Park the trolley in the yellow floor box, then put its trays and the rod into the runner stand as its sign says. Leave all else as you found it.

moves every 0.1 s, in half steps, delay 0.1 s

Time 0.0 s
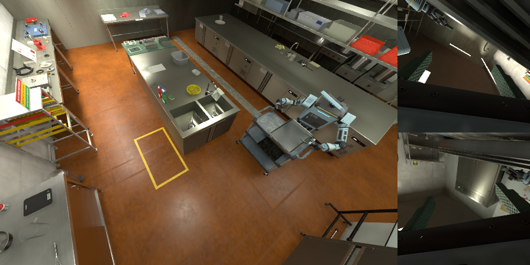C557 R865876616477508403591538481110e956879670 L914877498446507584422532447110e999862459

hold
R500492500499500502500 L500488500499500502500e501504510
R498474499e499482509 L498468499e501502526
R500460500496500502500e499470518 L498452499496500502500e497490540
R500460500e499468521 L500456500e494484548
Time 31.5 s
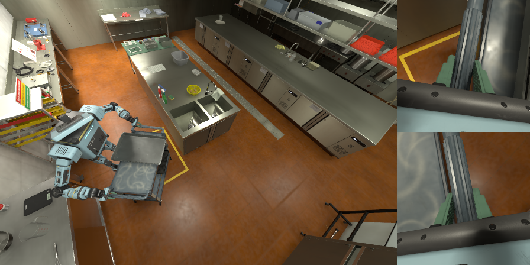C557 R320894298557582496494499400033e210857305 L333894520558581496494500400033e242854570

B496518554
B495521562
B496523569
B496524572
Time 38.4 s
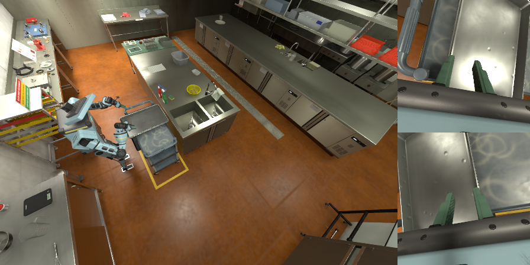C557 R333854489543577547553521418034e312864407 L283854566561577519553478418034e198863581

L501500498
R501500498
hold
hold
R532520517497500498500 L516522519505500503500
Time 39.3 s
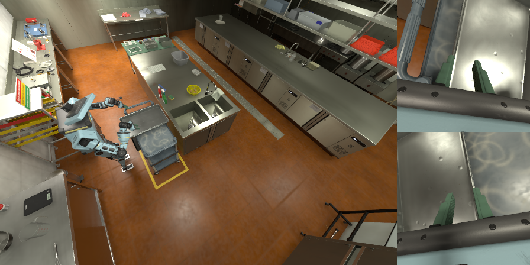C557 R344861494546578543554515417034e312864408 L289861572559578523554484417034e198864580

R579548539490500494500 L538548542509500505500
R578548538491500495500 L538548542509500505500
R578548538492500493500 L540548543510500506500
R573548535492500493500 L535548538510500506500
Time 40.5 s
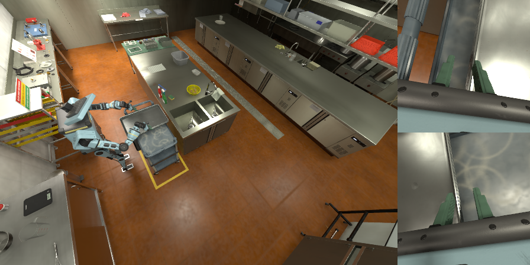C557 R374885508551579533555500416034e314861423 L304885588552579533554500416034e202866577

hold
R501502498 L500502500
R502506497 L500506500
R503508495 L500508500
R501508498 L500508500
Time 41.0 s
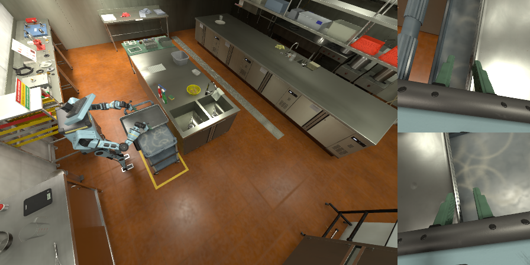C557 R375886508551579533555500416034e313862423 L304886588552579533554500416034e202866577

R500508500 L500508500
R500510500 L500508500
R500510500 L500506500
R500512500 L500508500
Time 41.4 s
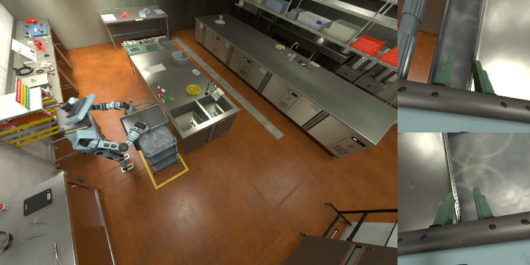C557 R375887507551579534555500416034e313862422 L304888588552579533554500416034e202866577

L500510500
L500512500
hold
hold
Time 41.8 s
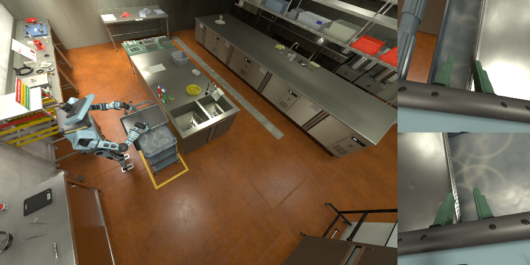C557 R375887507552578534555500416034e313862422 L304888588553578533554499416034e201867577

L500510500
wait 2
R497504505506500509500 L505502496489500498500
R493498512515500514500 L509498489481500493500
R488496521520500517500 L514496481477500488500
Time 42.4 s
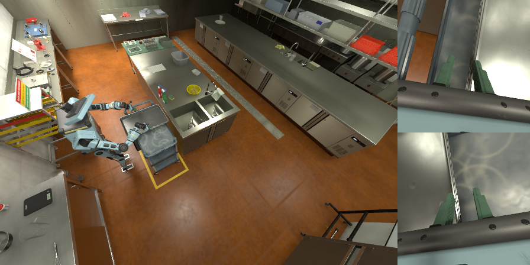C557 R375888508550579536554504416034e313863422 L304888588553579531554496416033e201867577

R487496525521502515500 L515496479479500488500
R491506515 L508506486486500492500
R494518506503500502500 L503516495
R499514502 L501514498
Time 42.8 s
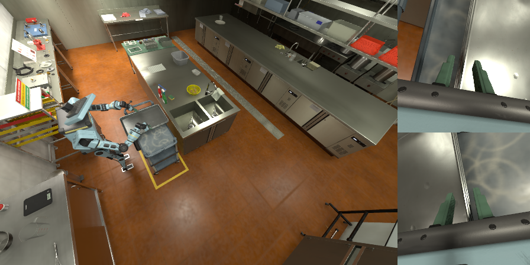C557 R372888512543578546553519417034e311865423 L306888584560578520553480418034e200869575

hold
hold
hold
hold
hold
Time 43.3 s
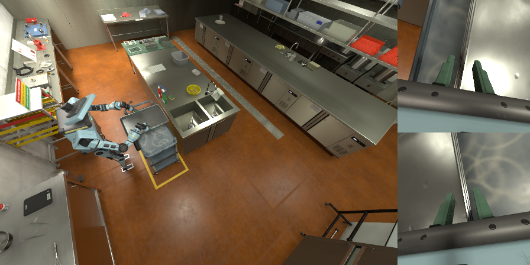C557 R372889512543578546553520417034e311865422 L306890584560578520553480418034e200869574

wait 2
R498502499
L500502500
R500502500
hold
R500502500502500501500 L501502498
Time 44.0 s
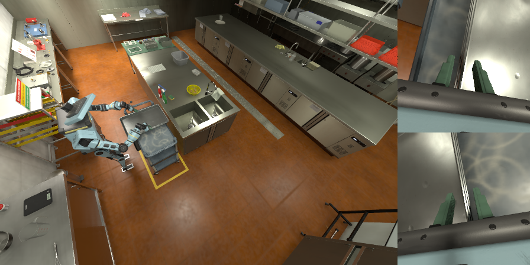C557 R372889512543578546553520417034e311865422 L306890584560578520553480418034e200869574

R499504502 L499506497501500498500
R499506502503500499466 L499506497501500498466
hold
hold
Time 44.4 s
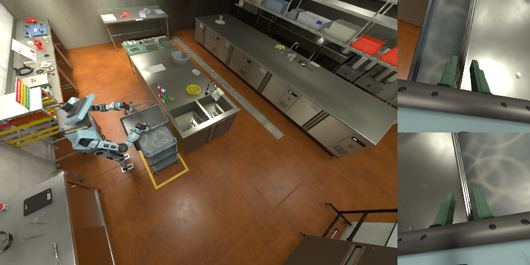C557 R372890512543577547553521418026e310866422 L306891584560577520553480418017e199870574

hold
hold
L500502500
hold
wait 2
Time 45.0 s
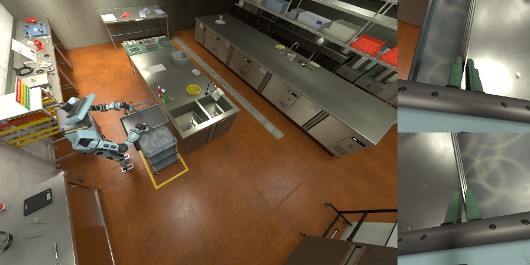C557 R372890512543577547553520418010e310866422 L306890584560577520553480418008e200870574

hold
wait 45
R502474501 L500476500
R502448501 L500450500
R503426499 L502428501
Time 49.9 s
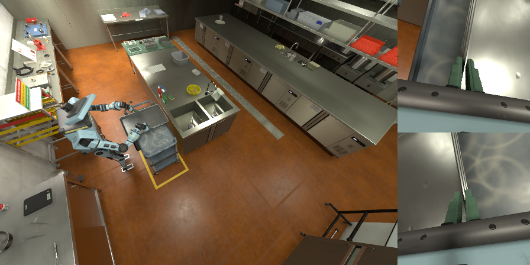C557 R372888512542578546553520418008e311865422 L306888584560578520554480418008e200870574

R496430495 L497430498
R486438489 L486436492
R475438483 L474438484
R459442471 L457444471
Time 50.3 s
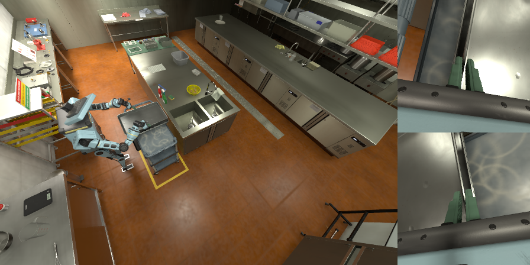C557 R370873511543577547553521418009e314861423 L305873583560578520553480418008e203865577

R445444460 L441446462
R437446453e502500459 L433446457
R437448453e502498462 L433448457
R437448453e504496467 L433448460500500500500e482490515
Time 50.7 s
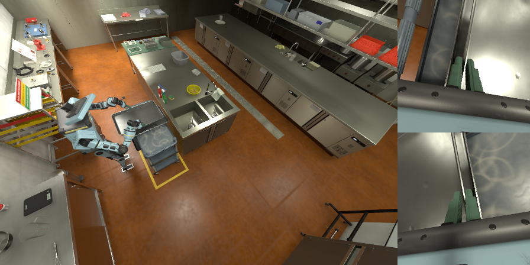C557 R358861503543577547553521418009e315861417 L292861574560577520553480418008e200864579

R443452456 L438452463e487488513
R465470472 L460470478e495492509
R489490487
hold
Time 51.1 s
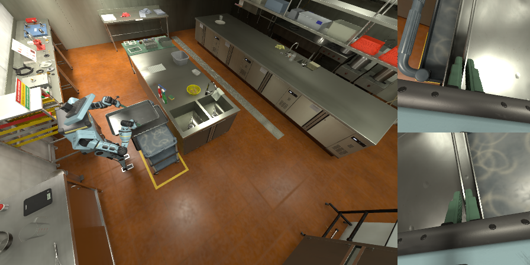C557 R347853496543577547553521418009e315860412 L282853567561577520553479418008e198862582

L500498504
R504496498
B500500499
B499502498
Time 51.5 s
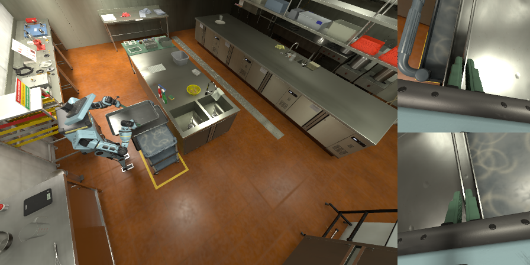C557 R348853496542577547553521418009e315860412 L282853567560577520553479418008e198862582

B499504496
B499506495
B499508494
B498510493
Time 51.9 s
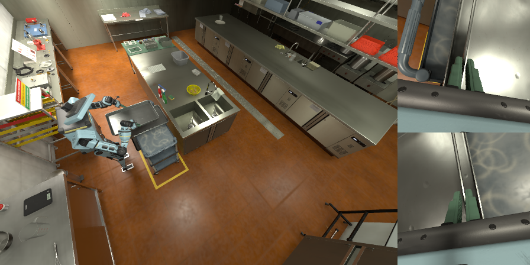C557 R347853496543577547552521417009e314860412 L282853568561577519552479417008e198862583

B498512492
B498513491
B498514490
B497516488
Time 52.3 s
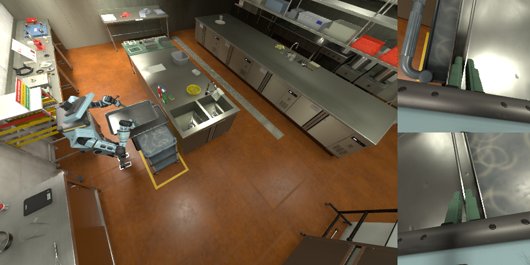C557 R344853496544577546550521416009e309860413 L281853570561577517550479416008e197862587

B497518487
B497520486
B496521485
B496523484
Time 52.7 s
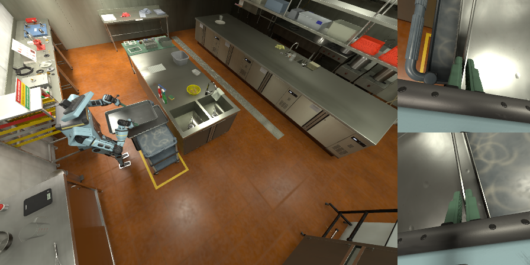C557 R339853497546577544546521414009e302860415 L280853573562577515547479414008e197862593

B496524482
B496525481
B496527481
B495529480
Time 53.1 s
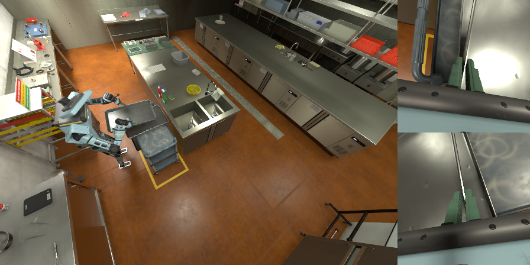C557 R334853498548577541542521412009e292860418 L279853577562577511542479412008e196862602

B495529479
R502498497 B495530478
B495532477
B495533476
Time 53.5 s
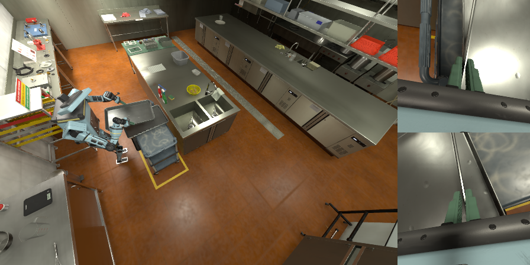C557 R327853500551577538536521409009e280860423 L277853583563577507536479409008e196862612

B495534475
B494535475
B494536474
B494537474
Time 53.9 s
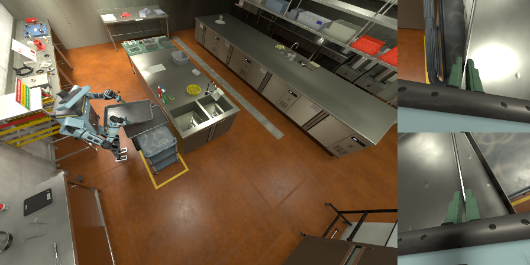C557 R319853503554577534529521407009e267860429 L276854589563577503529479407008e198862624

B494537473
B494538473
B494539472
B494539471
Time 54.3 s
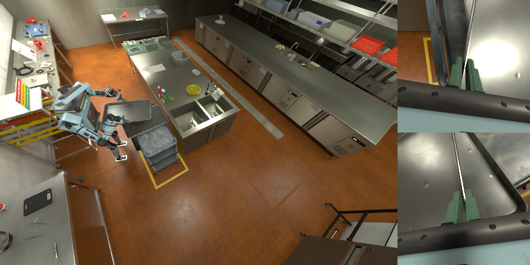C557 R311853506556577530521521405009e253860438 L275854596563577497521479405008e200862637

B494540471
B494541471
B494541470
B494541470
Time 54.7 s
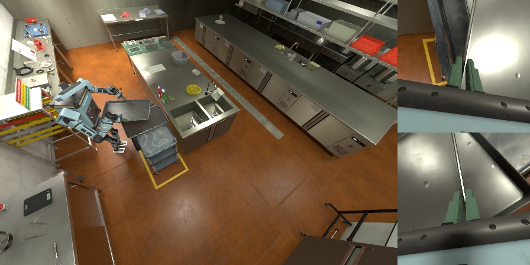C557 R303853511559577525513521403009e239860448 L274854603563577492513479403008e203862651

B493541470
B493541471
B494542470
B494542470
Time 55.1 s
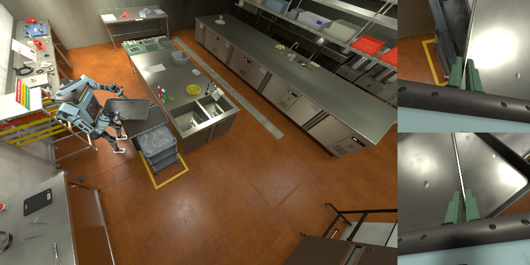C557 R294853516561577519504522402009e225860459 L274853611562577486504479402008e208862665

B494541471
B493540471
B493541470
B494540471
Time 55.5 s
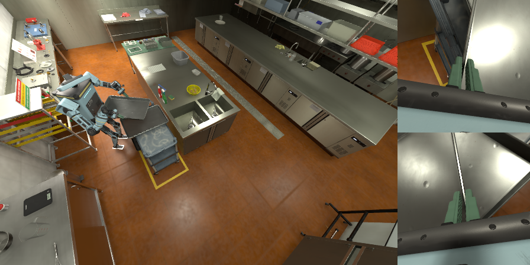C557 R287853523562577514495522402009e213860472 L276854619560577481495479402008e214862678

B494540472
B494540471
B494539471
B494538472
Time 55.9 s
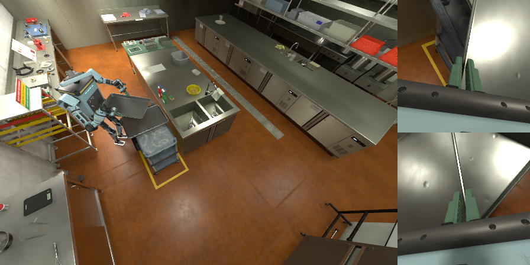C557 R280853529563577508486521403009e202860485 L277854626558577475487479403008e221862691

B494537474
B494537474
B494536474
B495535475
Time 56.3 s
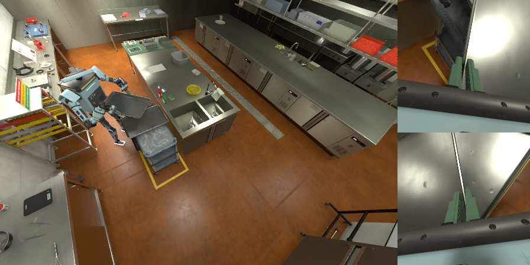C557 R274853536563577503479521405009e193860498 L279854633556577471479479404008e229862702

B495534476
B495532476
B495531477
B495531478
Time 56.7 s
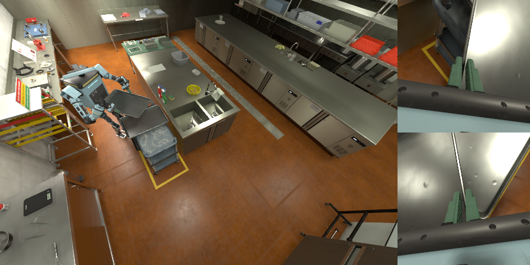C557 R270853542564577498472521407009e185860511 L282854638554577467472479406008e237862711

B495529479
B495528480
B496526481
B496525482
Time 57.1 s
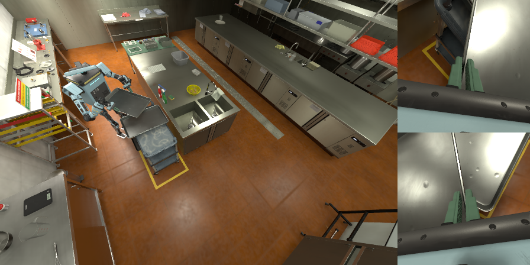C557 R266853548563577495466521408009e180860522 L284854643552577463466479408008e244862719

B496524483
B496523484
B497521485
B497519486
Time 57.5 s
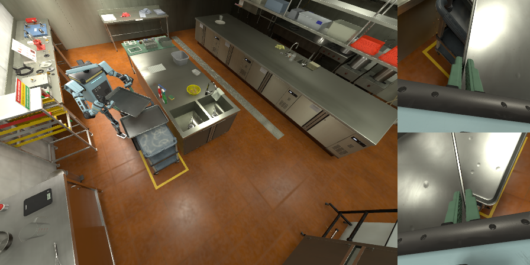C557 R263853553563577491461521410009e176860532 L286854647550577461461479410008e250862725

B497517487
B497516488
B497515489
B498513491
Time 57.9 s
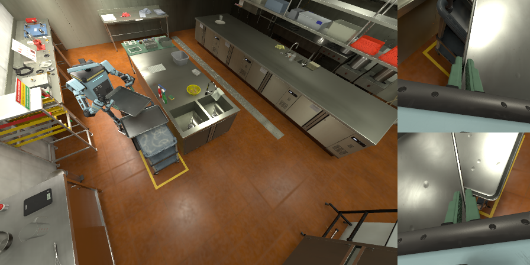C557 R261853557563577489458521412009e173860539 L288854650548577459458479412008e255862729

B498511492
B498509493
B499507495
B499505496
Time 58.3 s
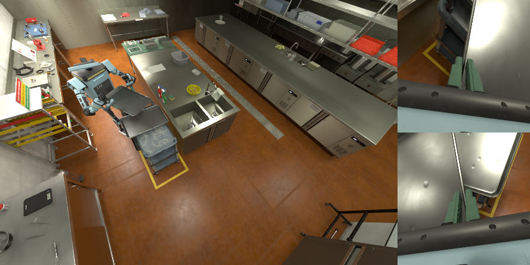C557 R260853559562577487456521413009e171860544 L289854651547577458456479413008e258862732

B499504497
hold
B500501499
B500502496
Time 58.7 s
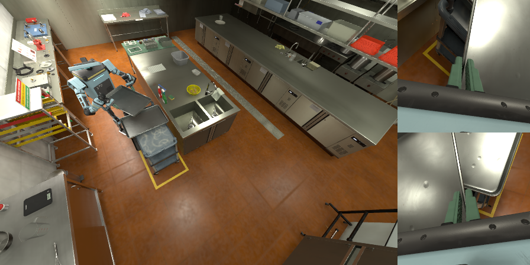C557 R260853560562577487455521413009e171860546 L289854652547577457455479413008e259862732

B499503490
B498505484
B498507478
B497509472
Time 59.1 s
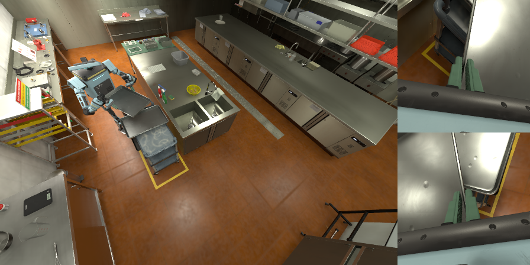C557 R257853558562577485452521415009e168860547 L289854649545577456452479415008e261862731

B497510467
B496512462
B496513456
B495515452
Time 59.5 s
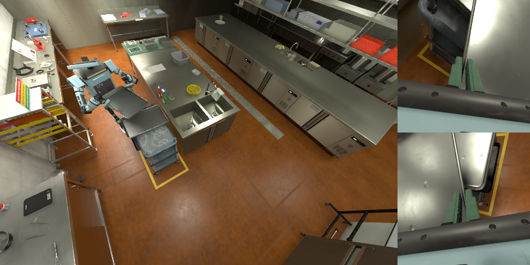C557 R246853554560577478444522420009e158860552 L288854641541577451444479420008e269862726

B495516447
B495518443
B494519438
B494520435
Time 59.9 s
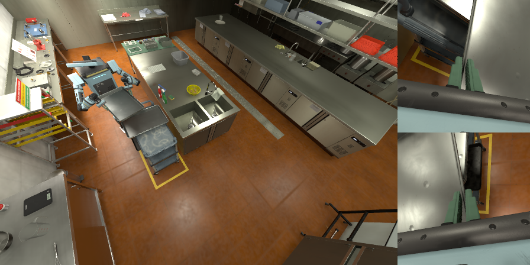C557 R229853550555577469431522431009e142860562 L285854629532577445431479430008e279862716

B494521431
B494523428
B493524425
B493524423
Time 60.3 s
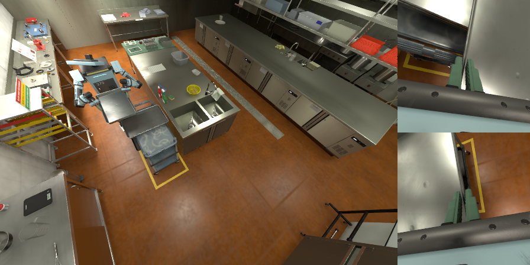C557 R206853549548577458418522447009e124860578 L277854614520577440418479446008e290862701

B493525420
B493526418
B493526416
B493526415
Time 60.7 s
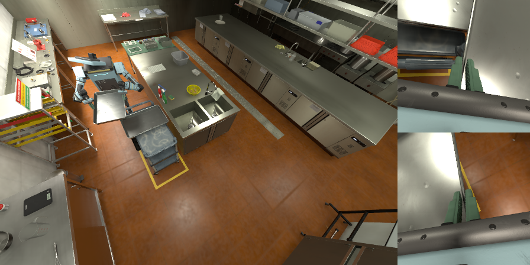C557 R181853554536577448408522468009e108860602 L265854600505577437408479468008e299862681

B493526415
B492527414
B492527414
B493527413
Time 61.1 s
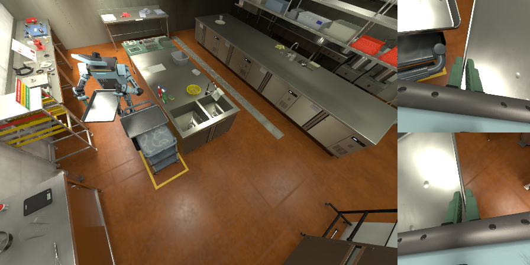C557 R155853565521577440403522493009e098860630 L249854588488577438402479493008e303862659

B493527415
B493526416
B493525418
B493525419
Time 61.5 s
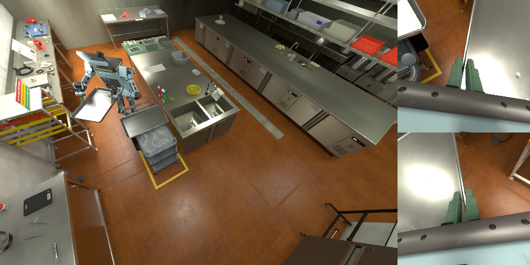C557 R134853583505577437404522518009e095860660 L231854581473577443404479518008e300862635

B493525422
B493524424
B493523427
B494521431
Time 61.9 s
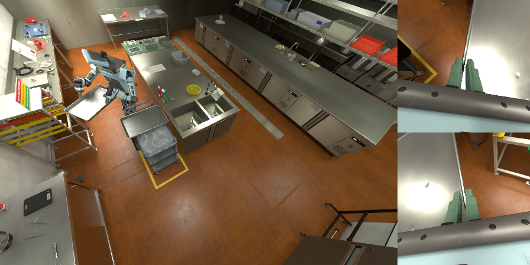C557 R120853603490577437411522540009e100860688 L213854579460577451411479540008e293862615

B494520435
B495519438
B495518443
B495517446
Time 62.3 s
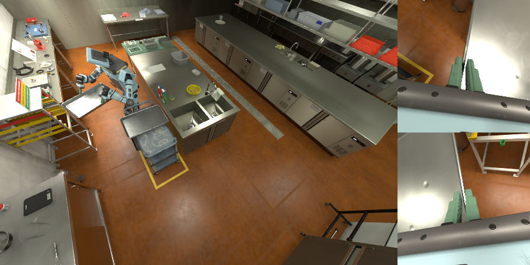C557 R111853622478577440420522556009e108860710 L198854580451577459420479556008e283862600

B495515451
B496513456
B496512462
B496510467
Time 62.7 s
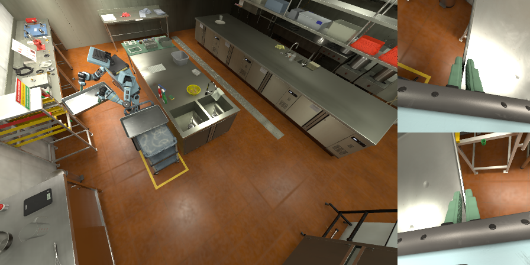C557 R107853637470577444429522567009e118860725 L188854583446577467429479567008e274862590

B497509472
B498507477
B498505483
B499503489
